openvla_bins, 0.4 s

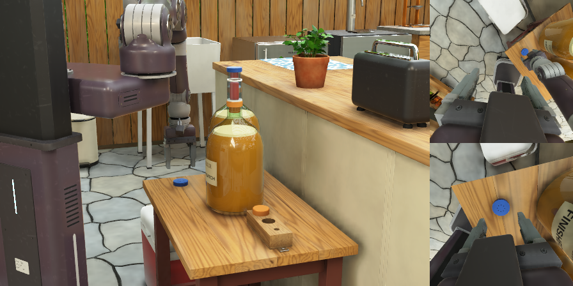R -111 66 1829, 1 97 25, 97 -7 25, 70. L -252 -260 1838, 1 97 26, 85 13 -52, 94. Base. Camera 615, -1 -97 -26

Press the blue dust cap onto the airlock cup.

127 146 142 128 128 128 190 128 128 128 128 128 128 255 128 128 128
